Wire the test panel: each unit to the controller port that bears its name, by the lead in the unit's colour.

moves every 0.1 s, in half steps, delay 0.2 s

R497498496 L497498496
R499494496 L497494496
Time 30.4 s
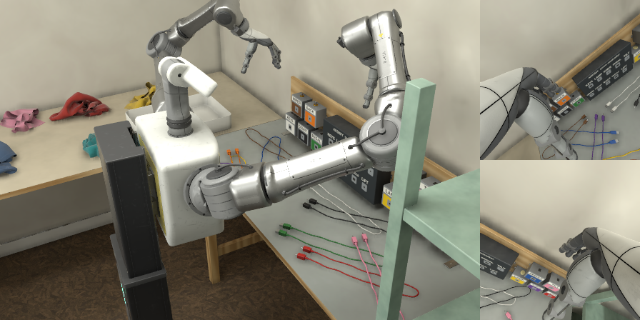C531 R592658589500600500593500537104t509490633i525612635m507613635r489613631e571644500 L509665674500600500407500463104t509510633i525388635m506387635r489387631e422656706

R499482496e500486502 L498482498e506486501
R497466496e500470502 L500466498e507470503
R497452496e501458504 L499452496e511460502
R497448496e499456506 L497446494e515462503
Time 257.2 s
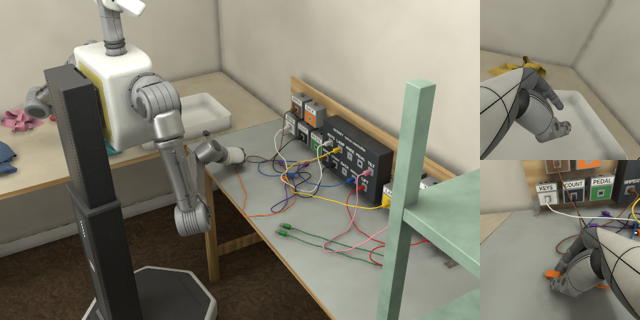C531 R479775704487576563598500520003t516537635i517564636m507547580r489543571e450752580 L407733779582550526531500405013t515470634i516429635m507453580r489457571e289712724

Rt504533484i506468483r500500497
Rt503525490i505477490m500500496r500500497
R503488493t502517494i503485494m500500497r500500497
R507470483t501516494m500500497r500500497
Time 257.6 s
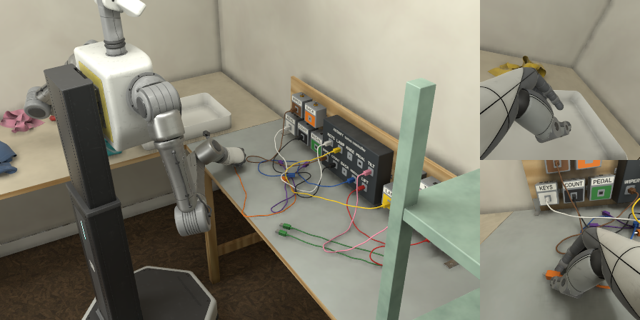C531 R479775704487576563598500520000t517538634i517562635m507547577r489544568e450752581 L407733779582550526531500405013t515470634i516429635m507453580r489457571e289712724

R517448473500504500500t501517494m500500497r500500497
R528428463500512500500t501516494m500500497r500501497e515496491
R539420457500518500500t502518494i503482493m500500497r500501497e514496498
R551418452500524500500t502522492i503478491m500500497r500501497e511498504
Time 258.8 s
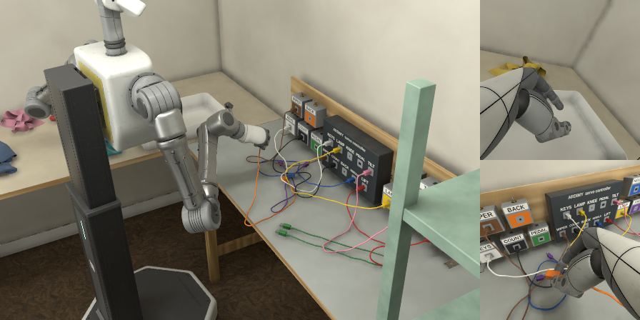C531 R512738675518577561596500471000t517539634i518563635m507549568r489547560e458750582 L407733779582550526531500405013t515470634i516429635m507453580r489457571e289712724

R584492436500542500500t504535482e519496513
R583502441498542498500t504535483e519496515
R584510445498540498500t504535483e519496517
R582518449500540500500t504535482e520496519
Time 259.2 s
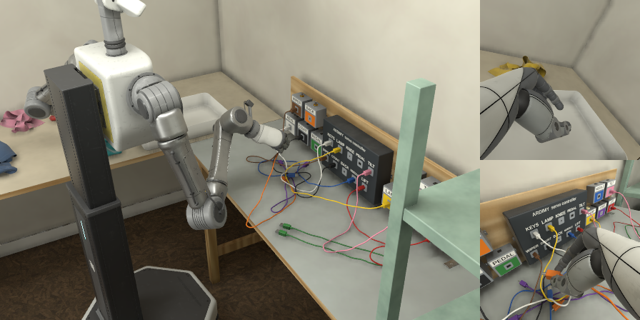C531 R531737661535577553583501445000t517539633i518563635m507549568r489547560e462749584 L408733779582550526531500405013t515470634i516429635m507453580r489457571e289712725

R583526455500542500500t504535482e521496525
R582532461498542500500t504535482e522496531
R582540469498540498500t504535482e525494538
R583548477498540498500t504535482i507465480e528494544
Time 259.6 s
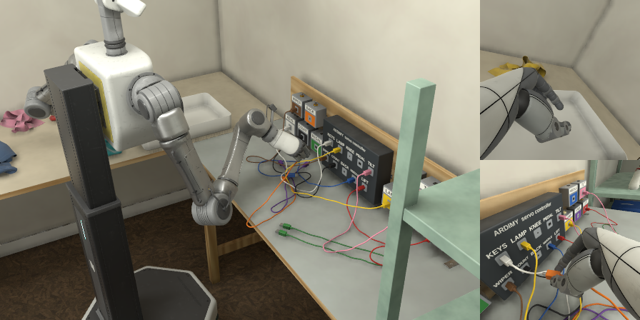C531 R549742651548578541564501423000t517539633i518563635m507549568r489547560e466748589 L408733779582550527531500405013t515470634i516429635m507453580r489457571e289712724

R579552488500536500500t504535482e531492547
R571556500500528500500t504535483e530488545
R558550506500518498500t504535483e527488536
R540540509500510498500t504535483
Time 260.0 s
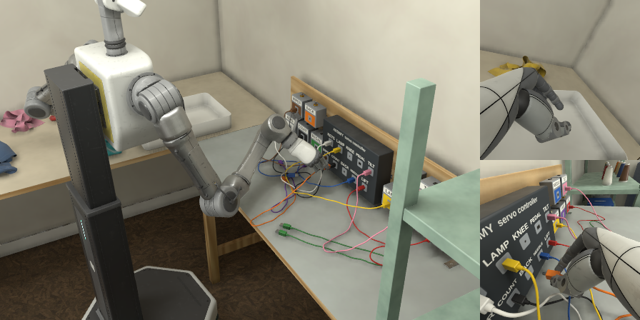C531 R566753648556578527543501410000t517539633i517563635m507549568r489547560e472746598 L408733779582550527531500405013t515470634i516429635m507453580r489457571e289712724

R523524506t504535482
R509510503500500500500t504535482
Rt503532485i506467483
Rt502524490i505474488m500501499r500500499
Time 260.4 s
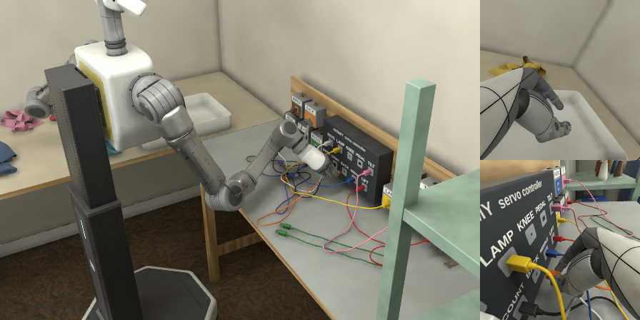C531 R572759650558578525539500408000t517539633i517563635m507549568r489547560e475745601 L408733779582550526531500405013t515470634i516429635m507453580r489457571e289711724

Rt501516494i503482493
R502500498t501515495i503483494
R509500503498500502500t501516495
R513498506t501516494m500499501
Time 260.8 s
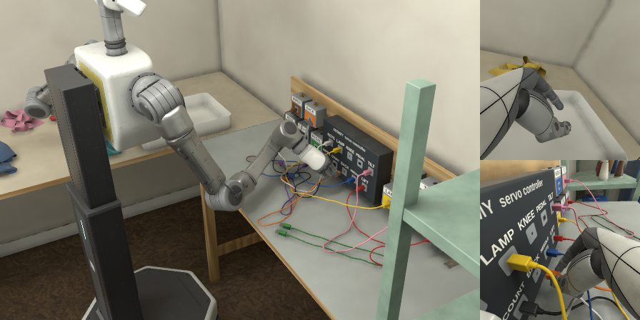C531 R573759650558578525539500408002t517538634i518563635m507549567r489547559e475745601 L407733779582550527531500405013t515470634i516429635m507453580r489457571e289712724

R511500506498500502500t501517494r500500501
R509500505t501517494i501484493
R507498503t502518494i502483493
R506498501t501518494
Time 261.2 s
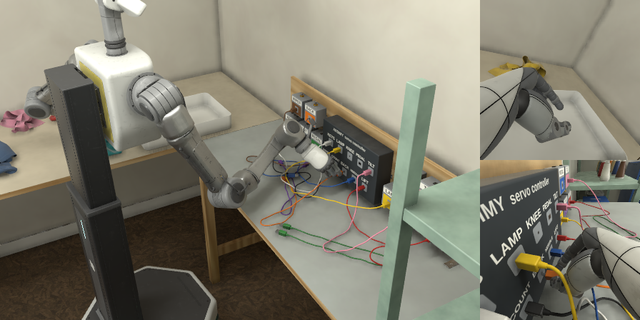C531 R575759651557579524539499408001t517538634i518563635m507549568r489547560e477744604 L408733779582550526531500405013t515470634i516429635m507453580r489457571e289712724

R506500501t502522492i503479491
Rt503525490i503475489
Rt503529488i505472487
Rt504532485i506469484
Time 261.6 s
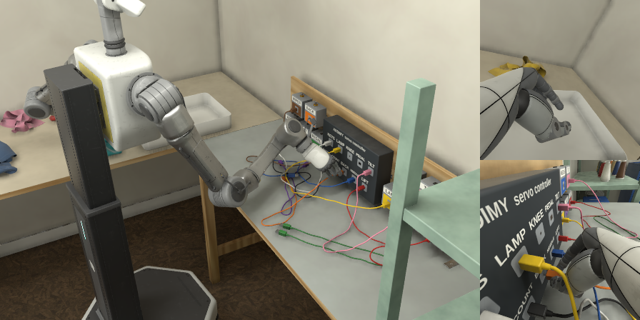C531 R575759652557579524539499408001t517538634i517562635m507549568r489547560e478744604 L407733779582550527531500405013t515470634i516429635m507453580r489457571e289712724

Rt504535483i506466482
R507502503t505537481i507463479
R510504508t505537481i507463479
R512504510t505538481
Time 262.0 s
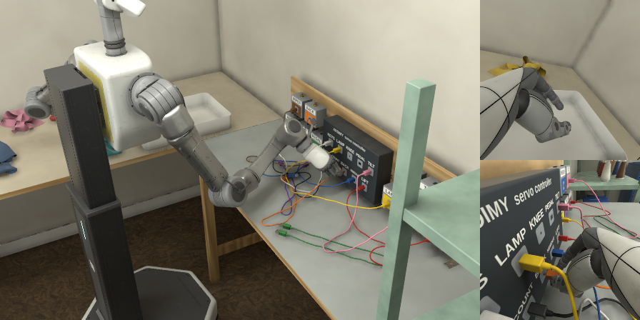C531 R576759652557579524539499408000t517539634i517563635m507549568r489547560e478744604 L407733779582550527531500405013t515470634i516429635m507453580r489457571e289712725

R510504508500498500500t505537481
R512504508t505537481
R513504506t505537481
R515502505t505537481
